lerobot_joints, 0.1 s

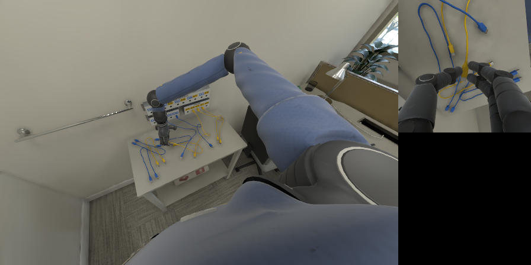R joints 87 27 -114 100 -64 -7 11, 720 -83 131, 1 3 -100, -87 49 1, 9, tips 0 -16 176, 15 16 178, -15 16 178. Torso joints 882. Base. Head -27 51. Camera 126 -41 912, 56 -28 -78, -45 -89 0
{"j1.pos": 87.4, "j2.pos": 26.7, "j3.pos": -113.6, "j4.pos": 99.8, "j5.pos": -64.2, "j6.pos": -6.8, "j7.pos": 11.4, "grip.pos": 6, "thumb_x.pos": 0.0, "thumb_y.pos": -15.7, "thumb_z.pos": 176.0, "index_x.pos": 15.2, "index_y.pos": 16.3, "index_z.pos": 178.0, "middle_x.pos": -15.2, "middle_y.pos": 15.5, "middle_z.pos": 177.7, "t1.pos": 882.0, "forward.pos": 0.0, "left.pos": 0.0, "turn_left.pos": 0.0, "pan.pos": -26.9, "tilt.pos": 51.0}

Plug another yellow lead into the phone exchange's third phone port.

{"j1.pos": 88.4, "j2.pos": 23.8, "j3.pos": -110.2, "j4.pos": 98.7, "j5.pos": -66.4, "j6.pos": -5.5, "j7.pos": 20.9, "grip.pos": 0, "thumb_x.pos": 0.0, "thumb_y.pos": 1.0, "thumb_z.pos": 169.0, "index_x.pos": 15.2, "index_y.pos": 2.3, "index_z.pos": 173.0, "middle_x.pos": -15.2, "middle_y.pos": 3.5, "middle_z.pos": 172.7, "t1.pos": 889.6, "forward.pos": 0.0, "left.pos": 0.0, "turn_left.pos": 0.0, "pan.pos": -26.9, "tilt.pos": 51.0}
